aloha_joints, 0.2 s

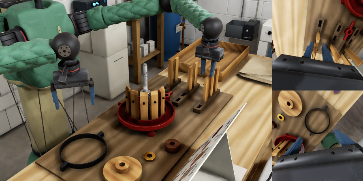R joints 107 55 -92 102 -78 99 -96, 767 -325 1095, 0 0 -100, -59 -81 0, 110. L joints 108 36 -105 75 104 -90 -46, 941 263 1041, 0 1 -100, -99 -12 0, 30. Torso joints 572. Camera 1528 -812 1629, -60 63 -49, 73 68 -3
[1.884, 0.633, -1.836, 1.313, 1.824, -1.562, -0.804, 0.27, 1.863, 0.958, -1.599, 1.778, -1.369, 1.733, -1.675, 1.00, 0.572]

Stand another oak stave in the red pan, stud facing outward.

[1.871, 0.638, -1.834, 1.322, 1.813, -1.545, -0.800, 0.27, 1.863, 0.958, -1.599, 1.777, -1.370, 1.733, -1.675, 1.00, 0.572]
